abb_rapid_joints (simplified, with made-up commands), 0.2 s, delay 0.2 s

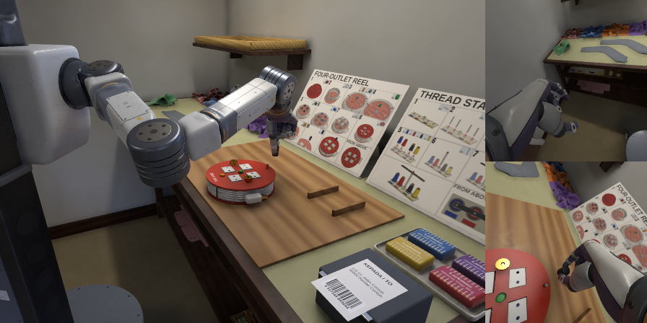R joints 107 140 -89 108 97 -72 -26, 187 -642 904, 0 0 -100, 99 -12 0, 4, tips 15 34 124, 16 62 125, 7 44 64, -10 42 57, -21 40 52. L joints 70 96 -49 116 114 -68 16, 422 360 1030, -10 -36 -93, -97 23 2, 27, tips 15 -14 124, 21 -77 125, 6 -34 76, -9 -32 67, -20 -34 61. Torso joints 587. Base. Camera -668 -691 1225, 91 15 -39, 17 -99 0
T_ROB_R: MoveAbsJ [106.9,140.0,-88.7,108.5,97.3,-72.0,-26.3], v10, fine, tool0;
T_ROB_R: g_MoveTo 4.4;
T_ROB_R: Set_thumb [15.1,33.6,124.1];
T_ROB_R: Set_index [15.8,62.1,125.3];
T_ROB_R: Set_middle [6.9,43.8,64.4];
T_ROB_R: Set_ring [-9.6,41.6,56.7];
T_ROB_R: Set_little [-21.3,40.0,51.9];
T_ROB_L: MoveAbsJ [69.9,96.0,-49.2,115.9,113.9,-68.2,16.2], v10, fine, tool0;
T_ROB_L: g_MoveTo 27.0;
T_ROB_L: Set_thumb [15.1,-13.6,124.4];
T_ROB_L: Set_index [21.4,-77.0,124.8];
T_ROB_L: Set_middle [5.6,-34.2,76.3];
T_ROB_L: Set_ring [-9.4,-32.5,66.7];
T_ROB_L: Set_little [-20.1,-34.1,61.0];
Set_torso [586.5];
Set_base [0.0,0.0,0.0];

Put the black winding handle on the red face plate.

T_ROB_R: MoveAbsJ [106.6,145.8,-88.5,111.9,98.1,-72.2,-27.5], v150, fine, tool0;
T_ROB_R: g_MoveTo 0.0;
T_ROB_R: Set_thumb [16.8,44.3,120.6];
T_ROB_R: Set_index [17.2,51.6,122.3];
T_ROB_R: Set_middle [6.9,44.8,62.6];
T_ROB_R: Set_ring [-10.6,43.0,55.3];
T_ROB_R: Set_little [-21.5,41.5,50.6];
T_ROB_L: g_MoveTo 26.9;
T_ROB_L: Set_thumb [15.3,-13.6,124.4];
T_ROB_L: Set_index [21.4,-76.8,124.8];
T_ROB_L: Set_middle [5.6,-33.9,76.5];
T_ROB_L: Set_ring [-8.9,-32.3,67.2];
T_ROB_L: Set_little [-18.8,-33.8,61.7];
